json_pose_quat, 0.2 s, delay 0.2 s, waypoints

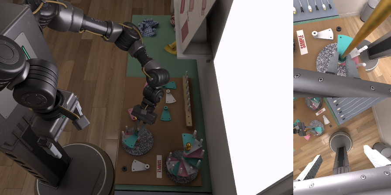R 369 -118 575, 0 0 -100, 0 -100 0, 110. L 451 153 108, -19 -64 -74, -96 27 1, 18. Base. Camera 651 -323 1140, -17 54 -82, 96 29 -1
{"right": {"position": [0.369, -0.118, 0.575], "rotation": [0.000, 1.000, 0.000, 0.000], "gripper": 0.110}, "left": {"position": [0.451, 0.153, 0.108], "rotation": [0.288, 0.565, -0.743, 0.214], "gripper": 0.018}, "base": [0.000, 0.000, 0.000]}

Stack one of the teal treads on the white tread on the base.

{"left": {"position": [0.451, 0.153, 0.104], "rotation": [0.287, 0.567, -0.741, 0.219], "gripper": 0.000}, "base": [-0.001, 0.000, 0.000]}
